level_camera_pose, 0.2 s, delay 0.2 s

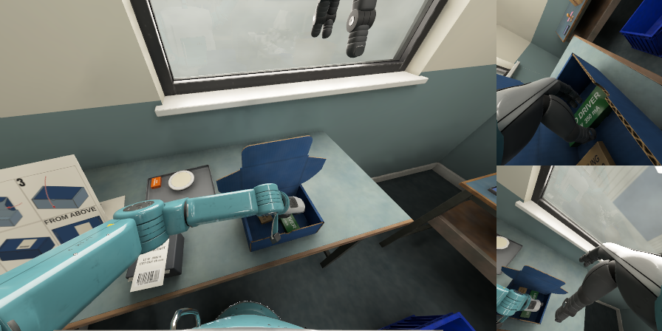R 108 34 260, 0 100 0, 0 0 100, 96, tips 15 -12 123, 21 106 124, 4 106 125. L 136 545 285, -7 97 23, -95 0 -31, 59, tips 15 -10 124, 21 -83 125, 4 -84 126. Base. Head 0 46. Camera 578, 0 72 69, 100 0 0
R527509315500600500500500600096t500500500i500500500m500500500 L534636321493597523405500469059t500500500i500500500m500500500 B500500500 E500500

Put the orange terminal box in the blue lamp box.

L529613318493598519407500463059
